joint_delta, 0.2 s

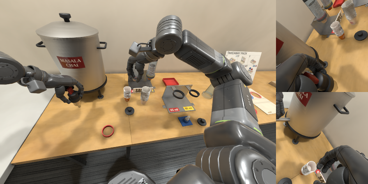R joints 112 65 -71 123 82 -88 50, 456 -237 245, 0 1 -100, 99 16 0, 24, tips 15 27 124, 24 66 126, 6 66 125, -10 40 67, -21 39 59. L joints 116 33 -99 96 103 -52 1, 535 31 160, 0 1 -100, -48 88 1, 36, tips 14 -21 124, 24 -72 125, 6 -72 125, -10 -40 61, -21 -40 55. Torso joints 175. Head -32 36. Camera 156 -46 498, 58 -42 -70, -51 -85 9

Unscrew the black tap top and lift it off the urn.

R498500499500499502500499t500500500i500500499m500500500r500500499l500500500 L572483421563360521833485t502483496i499509498m500508497r500500498l500500499
